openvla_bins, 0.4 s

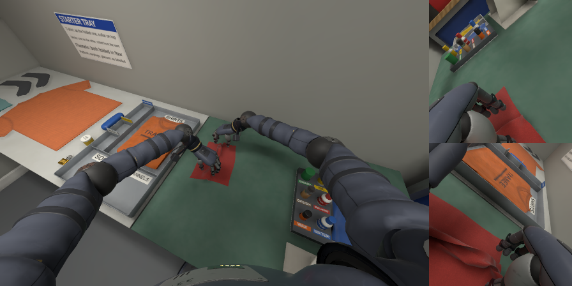R 42 0 828, -1 64 77, -92 -32 25, 54, tips 15 15 128, 21 83 129, 4 84 129, -14 83 126, -31 82 111. L -31 127 722, 2 65 76, -91 -30 27, 48, tips 15 -17 127, 22 -78 129, 3 -81 130, -15 -83 127, -33 -82 111. Base. Head -8 50. Camera 687, 0 -64 -77

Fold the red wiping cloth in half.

128 128 128 128 128 128 255 128 124 127 128 133 127 128 134 127 128 136 126 130 135 125 128 128 128 128 128 128 255 128 134 126 128 123 127 128 124 127 129 124 127 130 124 126 128 128 128 128 128
